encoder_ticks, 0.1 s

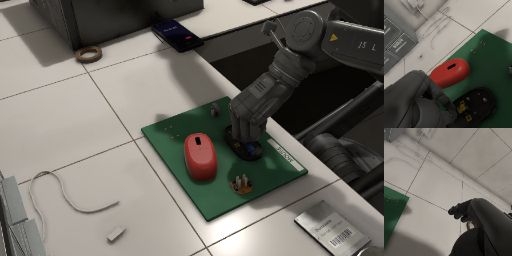R joints 119 17 -84 113 -105 97 -86, 436 20 1000, 0 0 -100, 100 0 0, 96, tips 15 -12 123, 21 106 124, 4 106 125, -13 107 122, -28 104 102. L joints 93 72 -98 136 41 -73 81, 427 265 802, 1 0 -100, -99 -13 -1, 0, tips 15 -41 124, 17 -52 126, 6 -44 71, -10 -40 63, -22 -39 57. Torso joints 188. Camera 681 812 1339, -19 -74 -65, -96 29 -4
3399,2236,1096,3331,858,3157,1074,96,15,-12,123,21,106,124,4,106,125,-13,107,122,-28,104,102,3104,2862,933,3594,2518,1215,2971,0,15,-41,124,17,-52,126,6,-44,71,-10,-40,63,-22,-39,57,188

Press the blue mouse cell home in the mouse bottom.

3399,2236,1096,3331,857,3157,1074,96,15,-12,123,21,106,124,4,106,125,-13,107,122,-28,104,102,3099,2860,931,3589,2514,1224,2967,0,15,-47,123,18,-47,124,7,-44,69,-10,-41,62,-21,-40,55,188
